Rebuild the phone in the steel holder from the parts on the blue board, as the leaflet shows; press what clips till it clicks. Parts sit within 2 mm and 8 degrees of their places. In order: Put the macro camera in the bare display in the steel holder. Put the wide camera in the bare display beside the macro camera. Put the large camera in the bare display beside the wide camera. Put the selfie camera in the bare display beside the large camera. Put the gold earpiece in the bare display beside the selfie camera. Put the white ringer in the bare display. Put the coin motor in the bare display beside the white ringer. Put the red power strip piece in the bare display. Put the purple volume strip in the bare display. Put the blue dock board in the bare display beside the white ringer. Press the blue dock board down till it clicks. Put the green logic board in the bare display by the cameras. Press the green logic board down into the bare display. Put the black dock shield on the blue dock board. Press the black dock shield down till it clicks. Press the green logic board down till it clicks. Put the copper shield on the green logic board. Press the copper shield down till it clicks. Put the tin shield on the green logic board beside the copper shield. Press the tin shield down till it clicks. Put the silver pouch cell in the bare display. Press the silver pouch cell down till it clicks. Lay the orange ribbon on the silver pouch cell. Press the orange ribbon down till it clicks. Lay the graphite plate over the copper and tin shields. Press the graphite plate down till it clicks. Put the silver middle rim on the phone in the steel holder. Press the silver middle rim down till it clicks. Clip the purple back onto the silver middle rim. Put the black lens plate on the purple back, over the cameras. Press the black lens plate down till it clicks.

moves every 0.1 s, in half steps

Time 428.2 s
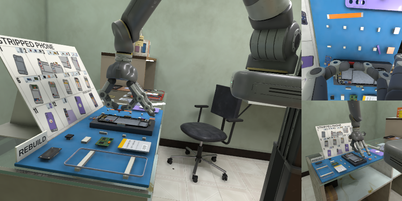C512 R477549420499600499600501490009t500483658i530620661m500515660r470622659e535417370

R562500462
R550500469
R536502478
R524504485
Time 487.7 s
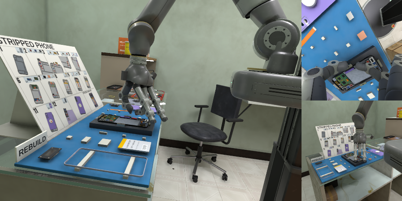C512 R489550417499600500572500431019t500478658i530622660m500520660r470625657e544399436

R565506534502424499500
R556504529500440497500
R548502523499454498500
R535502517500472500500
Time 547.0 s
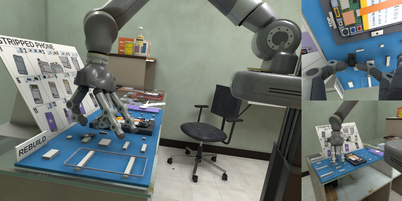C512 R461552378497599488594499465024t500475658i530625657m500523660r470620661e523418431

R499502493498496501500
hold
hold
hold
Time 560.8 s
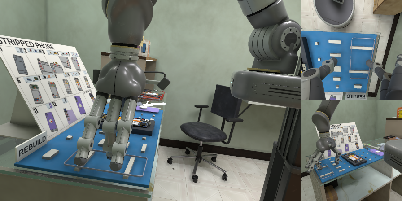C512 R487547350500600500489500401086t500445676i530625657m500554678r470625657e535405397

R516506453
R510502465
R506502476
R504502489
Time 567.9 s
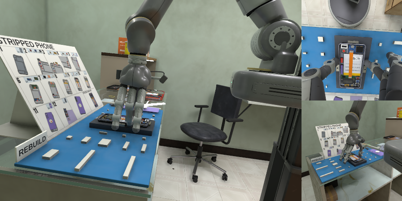C512 R489549404500600500491500400073t500450675i530606671m500547677r470606671e542398423

R500500500t500496500m500505501
Rt500492500i500509494m500511500r500509494
Rt500494500i500514491m500512500r500514490
Ri500515490m500512500r500515489
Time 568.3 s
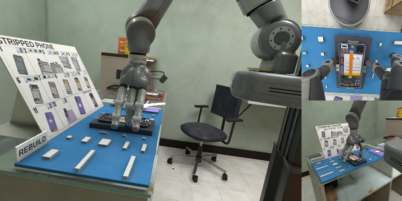C512 R489549404500600500491500400085t500444676i530613667m500552678r470612667e542398423

Ri500511492m500509500r500511491
Ri500506495m500501500r500507495
Rm500497500r500504497
Ri500502498m500496500r500502498
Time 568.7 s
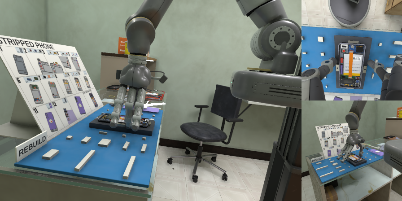C512 R489549404500600500491500400092t500443676i530623658m500558678r470625657e542398423

Rm500497500
Ri500501499
Rt500498500m500500501r500505496
R500492500m500501500r500505496
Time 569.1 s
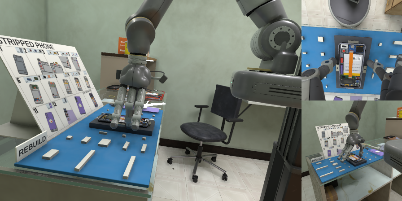C512 R489549404500600500491500400091t500442676i530625657m500556678r470621660e542398423

R500484500t500504500m500495500
R501484502t500511498m500488498
R501490502t500512496m500488496
R497494500t500512492m500488490
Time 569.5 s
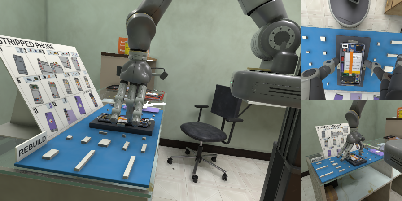C512 R489546404500600500491500400074t500450675i530625657m500547676r470625657e544397423

R497494500t500511488m500488484
R496496501t500509488m500495493
R494498499t500504493m500496492
R493500501m500498496
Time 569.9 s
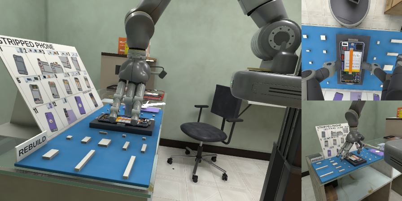C512 R488546404500600500491500400051t500462662i530625657m500536663r470625657e544397423

R490500501
R490500501t500500498
R488500502t500501497
R488500502t500500502i500499501m500498499r500499501
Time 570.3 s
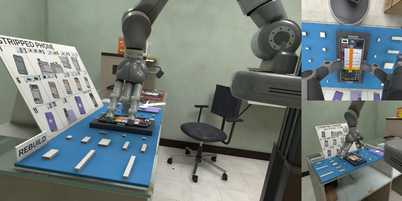C512 R486546404500600500490500400049t500462659i530625657m500534660r470625657e543398423

R490500501t500499502i500500499m500501500r500500499
R490500501t500500501i500500499m500499500
R490500501t500501498i500501499m500501501
R493502501r500504496
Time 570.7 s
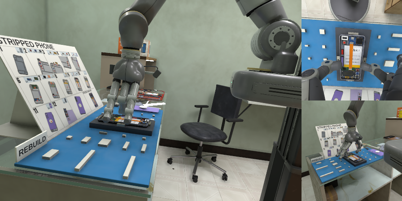C512 R484546404500600500491500400049t500462660i530625656m500534660r470620661e541399424

R493504501t500501498r500505496
R494510499
R497514500
R498518501r500501499
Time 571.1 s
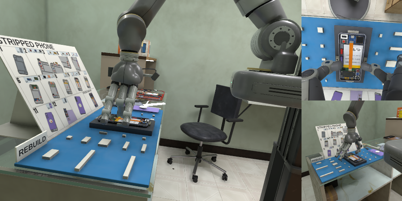C512 R483548404500600500491500400048t500463658i530625656m500535661r470625657e539400424

R500518500
R500516500
R500512500
R500508500
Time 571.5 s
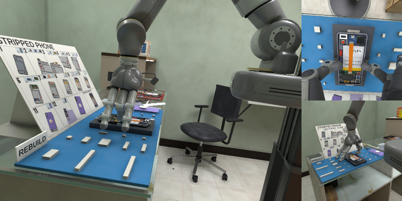C512 R483552404500600500491500400048t500463658i530625656m500534660r470625657e537402424

R500506500
R500506503500502500500
R500506503500504500500
R500506503500506500500
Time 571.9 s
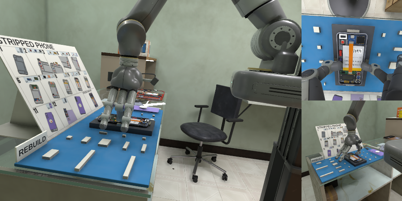C512 R482552404500600500489500401048t500463658i530625656m500534660r470625657e537402424

R498506501
R497506500500500500500m500501501
R497506497500496500500t500499501
R499506496500494500500
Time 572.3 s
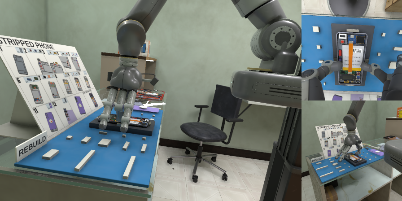C512 R482552404500600500490500401047t500463658i530625656m500534660r470625657e537402423

R502506496502492499500
R505506496
R506506501500496500500t500499502m500503502
R505504503500500500500
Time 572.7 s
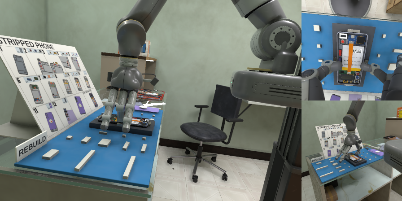C512 R482552404499600500493500400047t500463658i530625656m500533660r470625657e537402423

R504504505500504500500m500504502
R502506506499506498500t500499501
R501506504499508498500m500503502
R500506503m500503502
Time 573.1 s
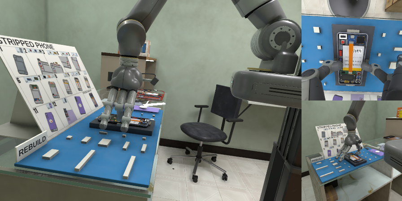C512 R482552404500600500489500401047t500464658i530625656m500535660r470625657e537402424

R500506500500500500500t500498501
R500506500500498500500
R502506499500498500500t500497501
R502510499
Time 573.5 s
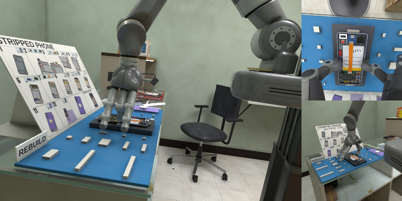C512 R482552404499600500490500401047t500464658i530625656m500535660r470625657e537402423

R503514500
R501520502
R501530502
R501534502t500497502m500503503
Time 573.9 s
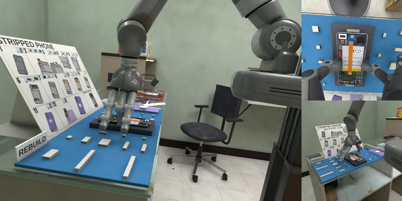C512 R482552404499600500490500401048t500463656i530625656m500535658r470625657e536403423

R503538500t500497503m500503504
R501540502m500503505
R503540503t500498505m500503506
hold
Rt500498506m500503507
hold
R503538503t500498507m500503508
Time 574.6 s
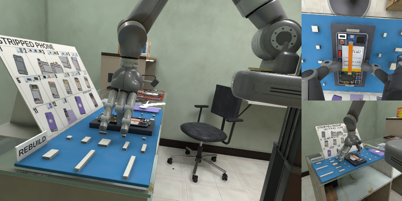C512 R482553404498600501490500401048t500463656i530625656m500535658r470625657e536403423

R503530503m500504508
R503518503t500499507m500504509
R503508503
R501500502t500498504m500505506
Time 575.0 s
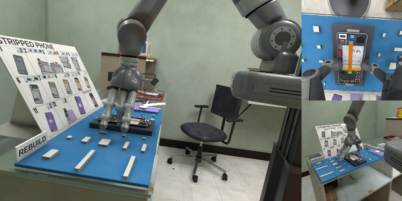C512 R482551404499600500490500401046t500464661i530625656m500534662r470625657e537402423

R503496500
R503496500t500500498i500498501m500501500r500499501
Rt500502496i500493506m500497497r500495504
Ri500493506r500493506
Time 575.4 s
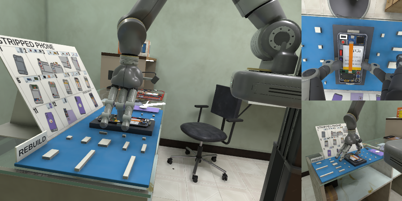C512 R483550404500600500490500401049t500463662i530624658m500536665r470624657e538401424

Ri500493506m500497498r500493506
Ri500492506r500492506
Ri500492506r500493505
Ri500492505
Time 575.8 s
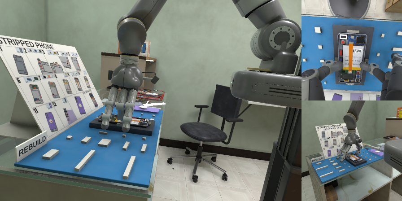C512 R483550404500600500490500401044t500465658i530614666m500532662r470614666e538401424

Ri500493504r500495503
Rt500498500i500513490m500502498r500512490
Rt500502500i500516488m500500498
R501498504m500499498
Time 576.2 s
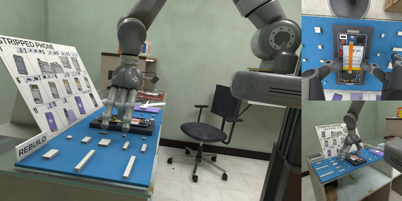C512 R483550404500600500490500401045t500465658i530619662m500533661r470619661e538401424

R502494514t500499501m500498499
R508494535t500501499i500498502m500494498r500498502
R513496557t500501500i500501499m500498500r500501499
R517498577
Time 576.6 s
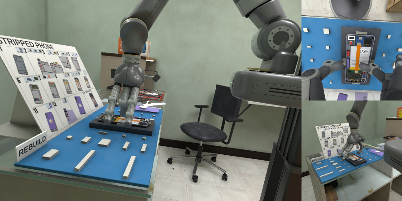C512 R484549411500600500490500401040t500466658i530623658m500529659r470623658e540400427

R520500590
R521502597t500501500i500501499
R522502599
R521502597
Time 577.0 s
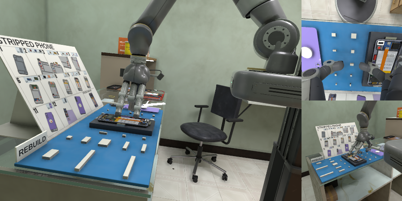C512 R488549429500600500490500400039t500467658i530625657m500530660r470625657e545399438

R520502596
R520502593
R520500587
R517500577
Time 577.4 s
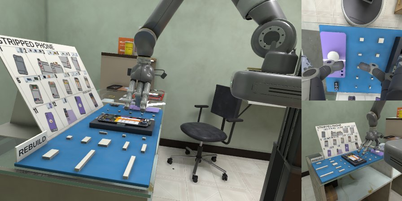C512 R493550453500600500490500400039t500467658i530625657m500530660r470625656e550400448

R514502564
R510502546
R507500530
R504500517
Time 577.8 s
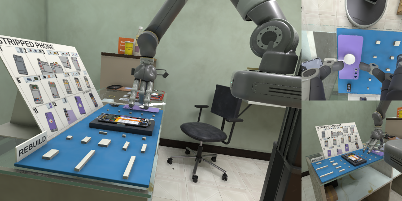C512 R496550464500600500490500401039t500467658i530625657m500530660r470625656e553401453

R501500507
hold
R500500500
hold
hold
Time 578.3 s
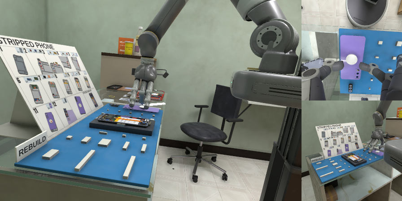C512 R496550465500600500490500401039t500467658i530625657m500530660r470625656e553401454

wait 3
R502506499
R503512500502502499500
R503516500
R500518500
